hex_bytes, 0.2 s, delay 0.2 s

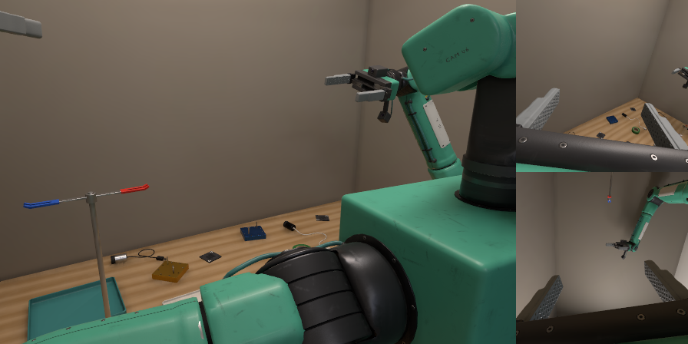R 208 47 877, -89 7 -44, 45 27 -85, 110. L -347 -50 499, 23 7 97, 97 3 -23, 110. Base. Camera 567, 0 28 96, 100 0 0

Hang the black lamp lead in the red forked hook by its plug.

7187CC7F78008008000008F77FE7E5800800800000800800800
